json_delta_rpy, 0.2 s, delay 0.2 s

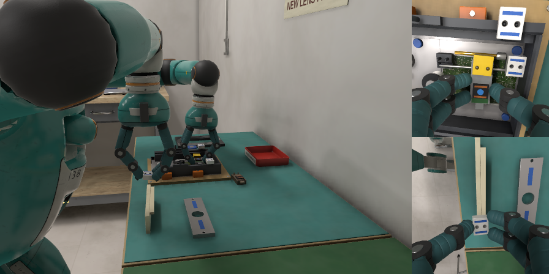R 322 -188 108, 0 -1 -100, 100 8 0, 14, tips 0 -15 145, 12 16 147, -12 16 147. L 440 100 32, -9 0 -100, 99 9 -9, 19, tips 0 19 145, 12 -17 146, -12 -18 146. Base. Camera 372 -767 324, 10 96 -26, 99 -10 0

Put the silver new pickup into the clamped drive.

{"right": {"grip": 0.00}, "left": {"position": {"x": -0.5, "y": -0.6, "z": -1.4}, "rotation": {"roll": 0.3, "pitch": -0.9, "yaw": 0.0}, "grip": 0.03}}
